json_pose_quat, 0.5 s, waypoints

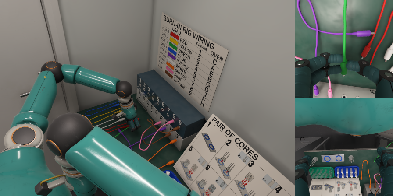R 197 -63 326, 1 0 -100, 0 100 0, 126, tips 0 -75 146, 12 74 147, -12 74 147. L 516 306 52, 14 -8 -99, -2 100 -8, 5, tips 0 12 128, 12 -9 129, -12 -10 130. Base. Camera 169 -317 840, 43 63 -64, 85 -52 6
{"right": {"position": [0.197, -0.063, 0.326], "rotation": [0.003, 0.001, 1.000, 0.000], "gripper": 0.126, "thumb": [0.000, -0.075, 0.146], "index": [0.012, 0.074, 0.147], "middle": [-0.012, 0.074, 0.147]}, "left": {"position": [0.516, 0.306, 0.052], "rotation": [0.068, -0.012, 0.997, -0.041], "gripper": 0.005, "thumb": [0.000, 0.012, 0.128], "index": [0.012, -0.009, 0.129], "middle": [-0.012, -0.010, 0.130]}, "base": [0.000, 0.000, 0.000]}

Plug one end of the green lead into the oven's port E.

{"left": {"position": [0.599, 0.323, 0.039], "rotation": [0.068, 0.013, 0.996, -0.061], "gripper": 0.000, "thumb": [0.000, -0.002, 0.119], "index": [0.012, 0.002, 0.123], "middle": [-0.012, 0.002, 0.123]}}
